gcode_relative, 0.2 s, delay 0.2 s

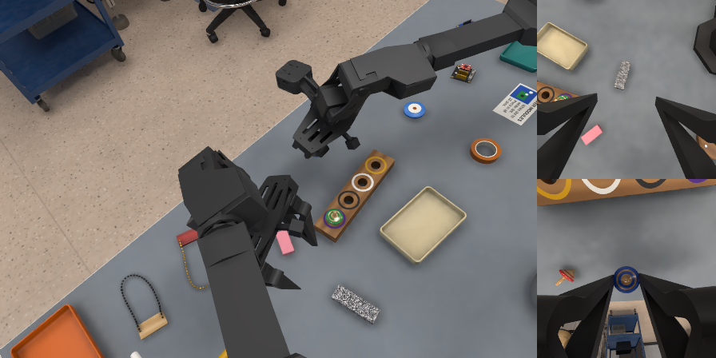R 452 7 935, 33 4 -94, 6 100 6, 28. L 328 223 1000, -48 -11 -87, -26 97 2, 66. Camera 175 365 1541, 42 -35 -84, -78 -61 -14

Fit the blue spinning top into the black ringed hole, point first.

T1 G91 G1 X-15.3 Y3.6 Z-3.9 A3.8 B5.9 C-11.1 S17.9
